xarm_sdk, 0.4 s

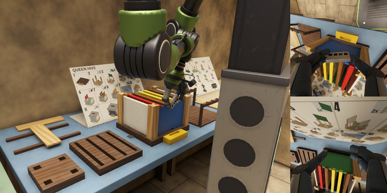R 560 -315 218, -4 22 -98, -1 -98 -22, 57, tips 0 -38 146, 12 36 146, -12 37 146. L 194 -182 191, 14 -42 -90, 15 90 -40, 52, tips 0 36 146, 12 -29 146, -12 -36 147. Base. Camera -187 571 455, 55 -78 -29, -81 -58 3
right.set_servo_cartesian([560.1, -314.5, 217.7, -167.5, 2.1, -0.2])
right.set_gripper_position(387)
right.move_thumb(0.0, -37.9, 145.5)
right.move_index(11.5, 36.5, 146.4)
right.move_middle(-11.5, 36.9, 146.4)
left.set_servo_cartesian([194.3, -181.7, 190.6, -156.0, 11.1, 175.3])
left.set_gripper_position(348)
left.move_thumb(0.0, 36.0, 145.8)
left.move_index(11.5, -29.3, 146.3)
left.move_middle(-11.5, -36.3, 147.1)
base.move(0.0, 0.0, 0.0)

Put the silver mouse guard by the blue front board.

right.set_servo_cartesian([560.2, -314.5, 217.6, -167.5, 2.1, -0.2])
right.set_gripper_position(394)
right.move_thumb(0.0, -38.5, 145.4)
right.move_index(11.5, 37.4, 146.3)
right.move_middle(-11.5, 37.2, 146.4)
left.set_servo_cartesian([178.2, -207.5, 116.7, -173.1, 7.8, 162.0])
left.set_gripper_position(247)
left.move_thumb(0.0, 31.5, 145.4)
left.move_index(11.5, -29.7, 146.3)
left.move_middle(-11.5, -28.8, 146.1)
